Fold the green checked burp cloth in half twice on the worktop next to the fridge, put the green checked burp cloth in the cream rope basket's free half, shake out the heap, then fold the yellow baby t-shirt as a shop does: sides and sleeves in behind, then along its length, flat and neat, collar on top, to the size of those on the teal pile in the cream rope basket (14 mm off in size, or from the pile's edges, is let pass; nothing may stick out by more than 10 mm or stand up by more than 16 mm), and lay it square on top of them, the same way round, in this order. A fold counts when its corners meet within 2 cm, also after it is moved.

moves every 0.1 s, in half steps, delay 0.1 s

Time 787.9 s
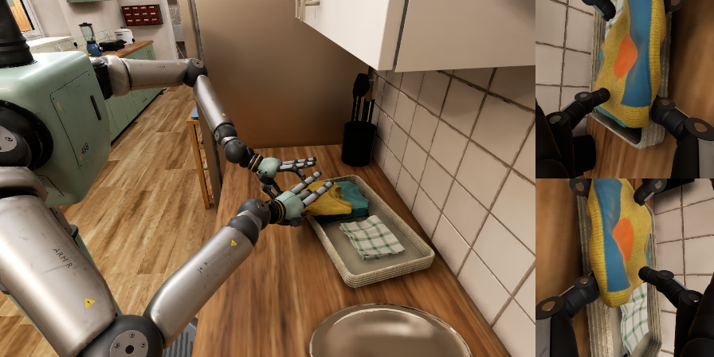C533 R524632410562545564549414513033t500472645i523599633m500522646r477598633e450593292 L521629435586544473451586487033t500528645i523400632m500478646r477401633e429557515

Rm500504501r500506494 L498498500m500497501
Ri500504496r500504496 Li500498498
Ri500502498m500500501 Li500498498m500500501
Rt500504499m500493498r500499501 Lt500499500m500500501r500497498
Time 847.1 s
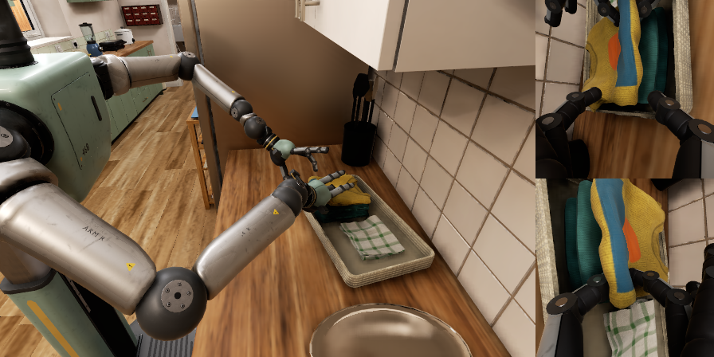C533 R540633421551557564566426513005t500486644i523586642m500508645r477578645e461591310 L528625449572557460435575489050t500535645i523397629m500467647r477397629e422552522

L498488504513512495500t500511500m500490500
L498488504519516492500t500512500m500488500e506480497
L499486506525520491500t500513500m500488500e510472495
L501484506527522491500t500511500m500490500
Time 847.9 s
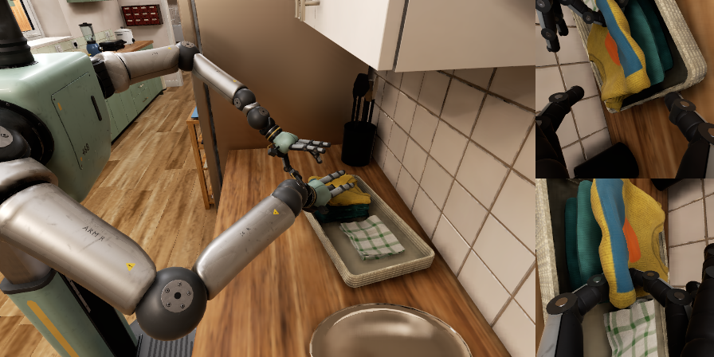C533 R540633421551557564566426513005t500486644i523586642m500508645r477578645e461591310 L529620453568562461447579532088t500554645i523397629m500448647r477397629e424543521

L503488510527524491500
L503490510527524491500
L503492510529524489500
L503494510529524489500e515476486
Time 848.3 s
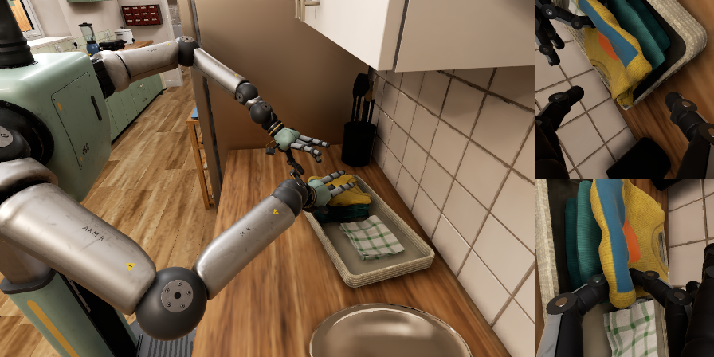C533 R540633421551557564566426513005t500486644i523586642m500508645r477578645e461591310 L530618455566565462461573557089t500554645i523397629m500448647r477397629e425539520

L503494512527522491500e515478486
L505494511523524491500e507492493
L505498511521526492500e504506498
L508500515519526494500e508508495
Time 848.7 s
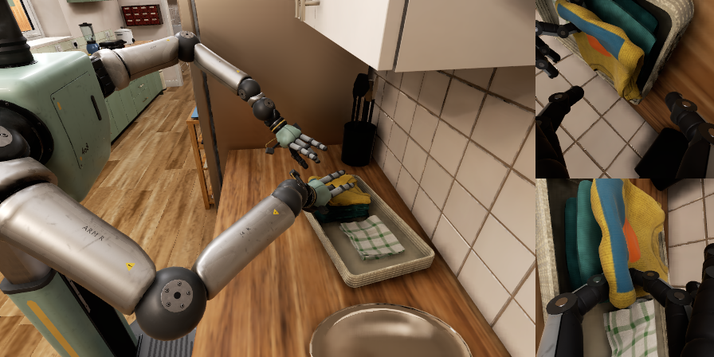C533 R540633421551557564566426513005t500486644i523586642m500508645r477578645e461591310 L532618458564567463479562576089t500554645i523397629m500448647r477397629e426535519

L510498515517526494500e511498491
L514496517517526494500e515490486
L514496517519524494500
L516498516519524494500
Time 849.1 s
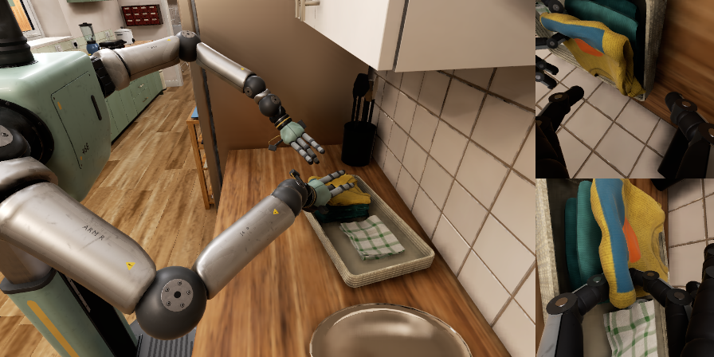C533 R540633421551557564566426513005t500486644i523586642m500508645r477578645e461591310 L534618461560570460497551586089t500554645i523397629m500448647r477397629e427535518

L518498516519526494500e517508486
L518496516517526494500
L516498514517526494500
L517496512517526494500
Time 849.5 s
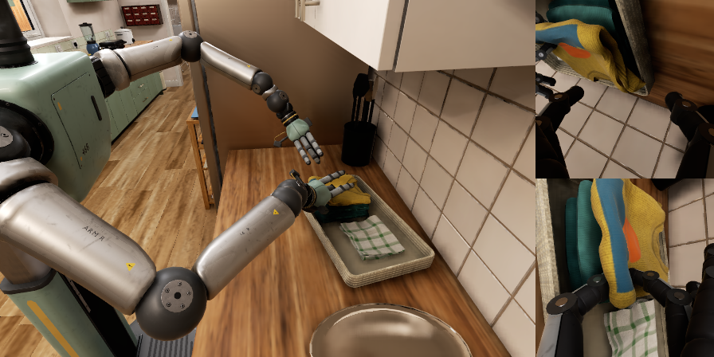C533 R540634421551557564566426513005t500486644i523586642m500508645r477578645e461591310 L538618465555573459516538591089t500554645i523397629m500448647r477397629e430534515

L519498512519526494500e524506477
L519496510519526492500
L517498510517526492500
L519498510515526492500
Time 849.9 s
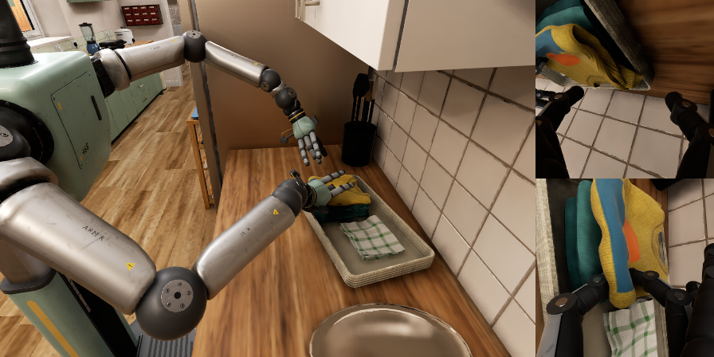C533 R540633421551557564566426513005t500486644i523586642m500508645r477578645e461591310 L543618468551576459536524590089t500554645i523397629m500448647r477397629e434534511

L519502508515526492500e525514473
L517506506513526493500
L517508506513526491500
L519506506513524491500
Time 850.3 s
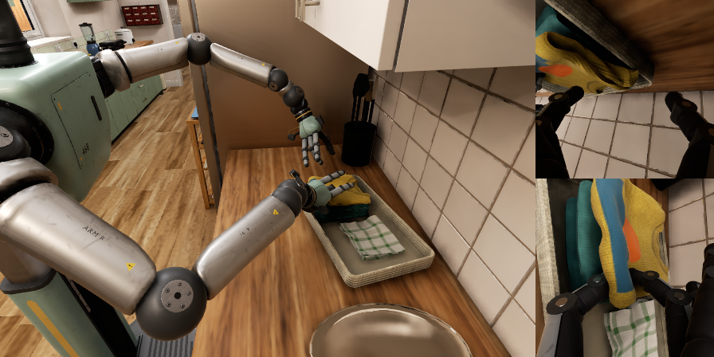C533 R540634421551557564566426513005t500486644i523586642m500508645r477578645e461591310 L547619470547578458555512583089t500554645i523397629m500448647r477397629e439535506

L516508502511524493500e527526469
L514508502510520495500e525526471
Re502496504 L510506503508514495500e519516472
L508500499506510495500
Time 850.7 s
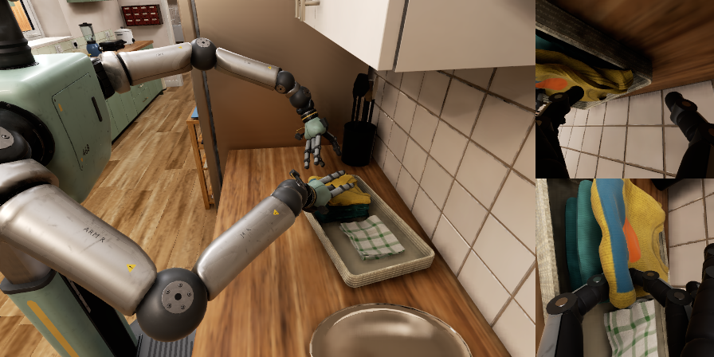C533 R540634421551557564566426513005t500486644i523586642m500508645r477578645e461591310 L551621471544579457568502573089t500554645i523397629m500448647r477397629e443539500

L502500500504506498500
hold
hold
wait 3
R498496498t500507498i500502499m500492497r500502499
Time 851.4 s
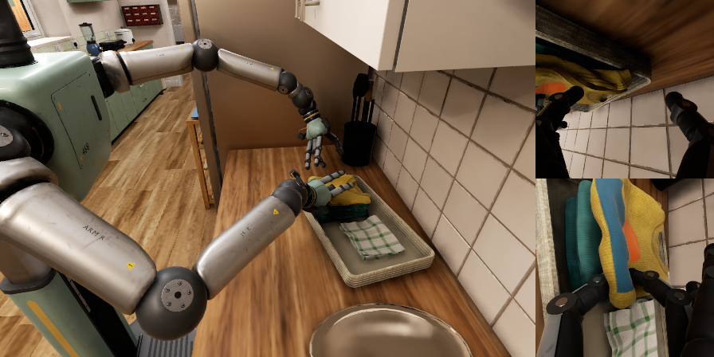C533 R540633421551557564566426513005t500486644i523586642m500508645r477578645e461591310 L552621471543579457571500571089t500554645i523397629m500448647r477397629e445539498

R500494498t500503499i500508495m500498499r500512493
Rt500498500i500511492m500506501r500514492
R500494500t500499500r500521486
R500494500t500495500i500507495m500510501r500516489
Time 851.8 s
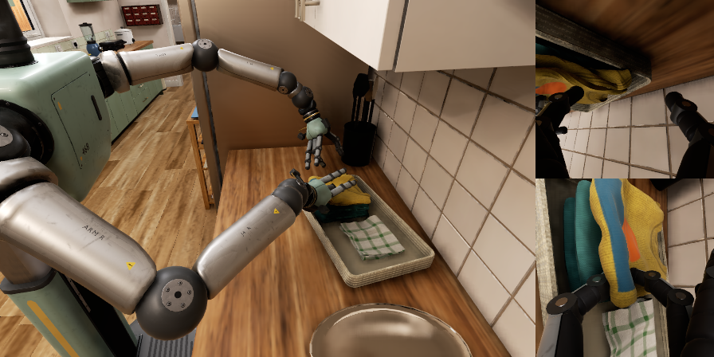C533 R540633421551557564566426513009t500485645i523593637m500511646r477589639e461590310 L552621471543579457571500571089t500554645i523397629m500448647r477397629e445539498

R502494498t500497500m500506501
R502494498t500495500i500504497m500506500r500505496
R502494498t500498500i500505495m500502500
R500494500t500495500i500505495m500504500
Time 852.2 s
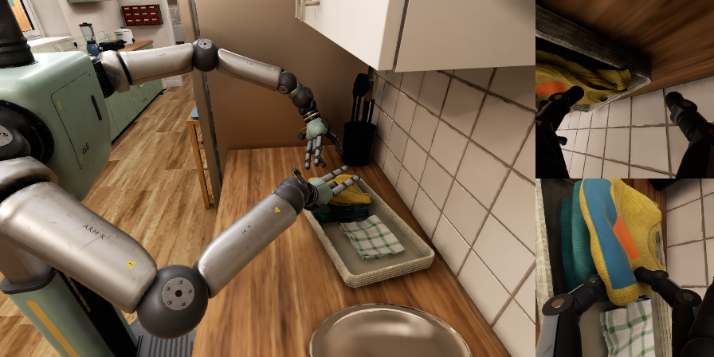C533 R541632421551557564566426513021t500481645i523598633m500518646r477602629e461590310 L552621471543579457571500571089t500554645i523397629m500448647r477397629e445539498

R500494498t500498500m500502500
R498494498t500495500m500504500
R496494496t500498500i500504496m500502500
R495494494t500495500m500504500
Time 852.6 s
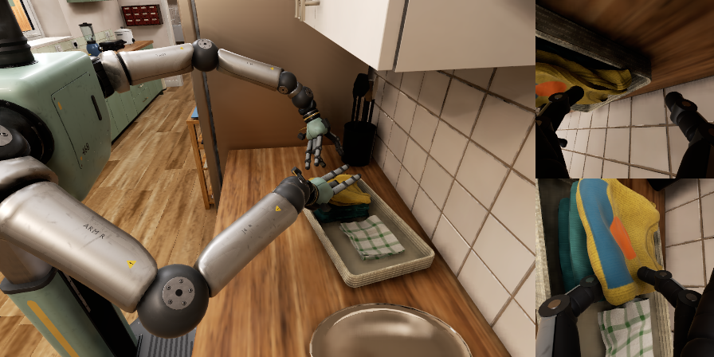C533 R541631421551557564566426513028t500477645i523598633m500522646r477603629e462590310 L552621471543579457571500571089t500554645i523397629m500448647r477397629e445539498

R493494495t500498500m500502500
R494496497t500495500m500505500
R494496497t500498500i500504496m500502500
R496494496t500495500m500504500
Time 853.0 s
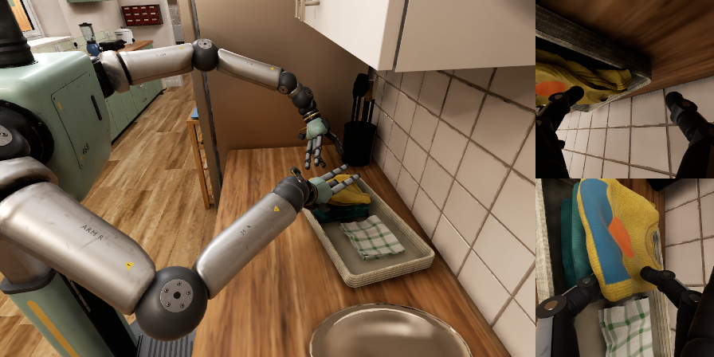C533 R540631420551557564566426513035t500473645i523598633m500525646r477603629e461590309 L552621471543579457571500571089t500554645i523397629m500448647r477397629e445539498

R493494495t500498500m500501500
R491494493t500497500m500503500
R487496493i500506494
R487494491t500497500m500503500
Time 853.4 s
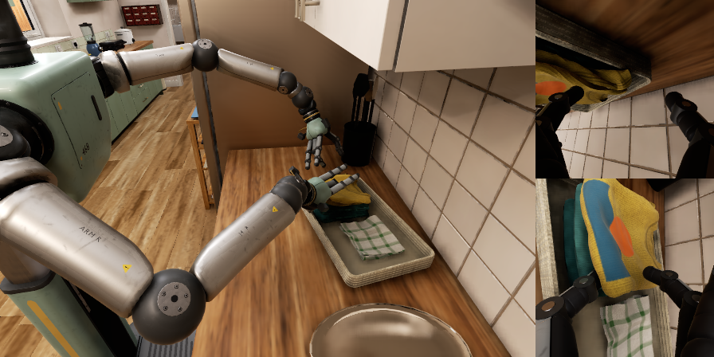C533 R539630419551557564566426513041t500470645i523598633m500528647r477603629e461590308 L552621471543579457571500571089t500554645i523397629m500448647r477397629e445539498

R487496489t500498500i500504496
R487496491t500498500i500504496m500502500
R485496492
R485496492t500498500i500504496m500502500
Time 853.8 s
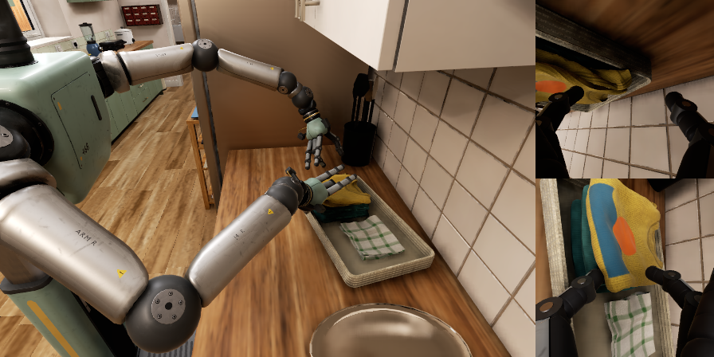C533 R537629417551557564566426513045t500468645i523598633m500530647r477603629e460590306 L552621471543579457571500571089t500554645i523397629m500448647r477397629e445539498

R487496491
R487496491t500498500m500502500
R487494493
R491496495i500504496
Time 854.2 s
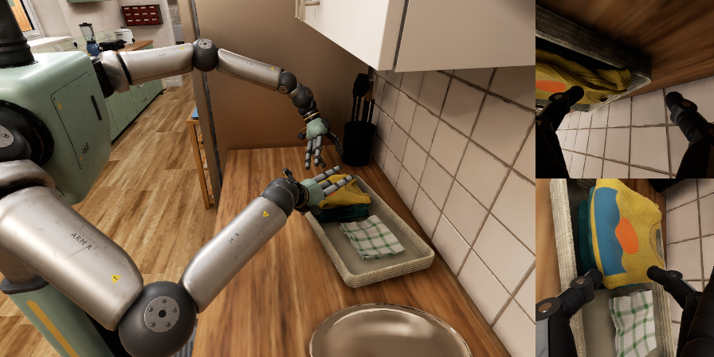C533 R534629415551557564566426513048t500466645i523598633m500532647r477603629e458590303 L552621471543579457571500571089t500554645i523397629m500448647r477397629e445539498

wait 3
Ri500506494
hold
R496498500t500498500i500504496m500502500
R494496501500500498500t500494500i500504496m500505500
R490496499498498498500t500491500m500508500
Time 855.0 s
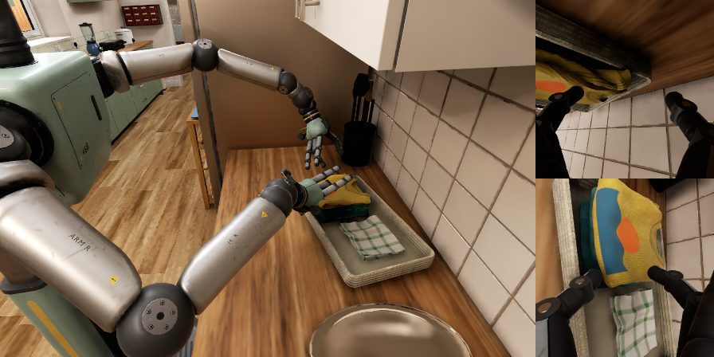C533 R534628415551557564566426513050t500466645i523599632m500533647r477603629e458590302 L552621471543579457571500571089t500554645i523397629m500448647r477397629e445539498

R486494498494496497500t500489500i500504496m500511500
R482490498489496495500t500488500m500512500
R474488501487494493500t500487500m500512500
R472486501485492492500t500487500m500512500
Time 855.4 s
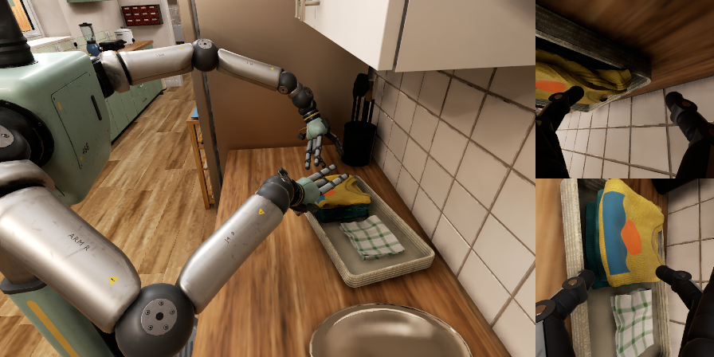C533 R531627415551559563564425518070t500456645i523598633m500543647r477603629e458589302 L552621471543579457571500571089t500554645i523397629m500448647r477397629e445539498

R468488501483490490500t500487500i500504496m500512500e514480502
R468488503483488490500t500487500m500512500
R470488503483488490500t500487500m500512500
R470488503481490490500t500487500m500512500
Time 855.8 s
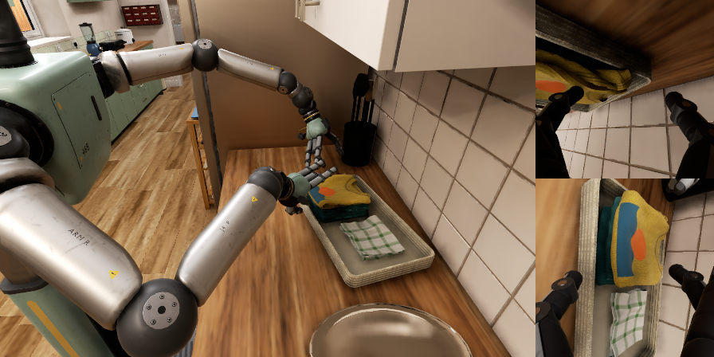C533 R525625416551562559556424531099t500442645i523598633m500558647r477603629e460586301 L552621471543579457571500571089t500554645i523397629m500448647r477397629e445539498

R472490505481490490500t500490500i500504496m500511499
R473492507481490492500t500492500m500509500
R475494507483490492500t500494500m500505500
R476496505483490490500
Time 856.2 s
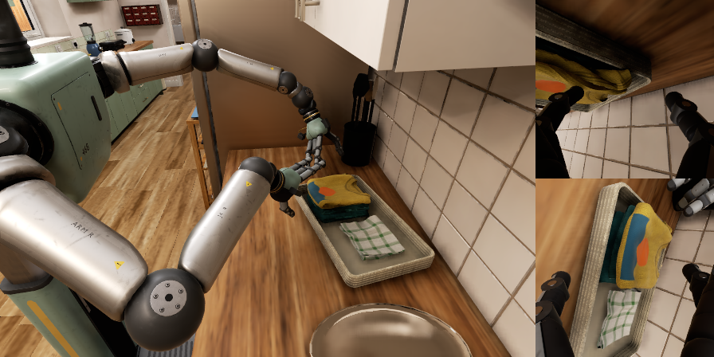C533 R519623417551567554548425546126t500429645i523598633m500572646r477603629e463583303 L552621471543579457571500571089t500554645i523397629m500448647r477397629e445539498

R479496506481488488500i500504496
R479496508479488488500
R481498510477488488500
R481500514477488488500
